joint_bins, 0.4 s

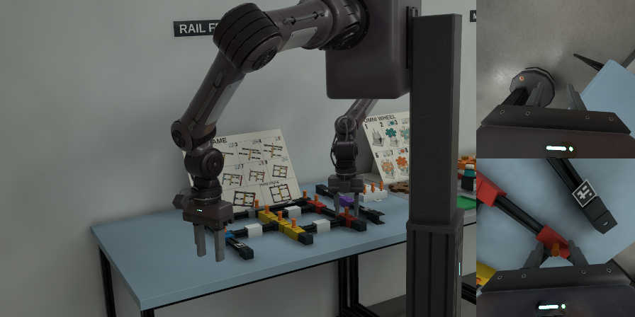R joints 11 68 -73 109 -34 -37 6, 208 -286 45, 0 0 -100, -99 -17 0, 50. L joints 57 85 -99 111 -50 -17 10, 300 395 151, 0 0 -100, 98 -17 0, 44. Torso joints 899. Base. Camera -315 1323 602, 48 -85 -21, -87 -48 -6

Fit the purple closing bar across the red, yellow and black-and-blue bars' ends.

128 135 133 136 121 129 144 115 128 128 128 128 128 128 128 103 128 128 128 128
